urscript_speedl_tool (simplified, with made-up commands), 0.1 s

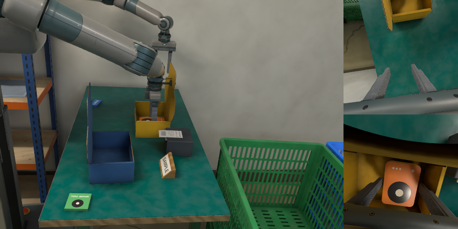R -36 649 1280, 0 100 0, 14 0 -99, 107. L -13 493 1612, 0 100 1, -99 0 -12, 61. Base. Camera 695, 4 43 90, 100 -9 0

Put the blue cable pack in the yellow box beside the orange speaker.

right: speedl(in_tool([-0.013, 0.006, -0.223, 0.07, 0.04, 0.09]), a=5)
right: rq_move(43)
left: speedl(in_tool([0.095, 0.188, 0.075, 0.05, -0.17, 0.18]), a=5)
left: rq_move(134)
set_base([0.000, 0.000, 0.00])
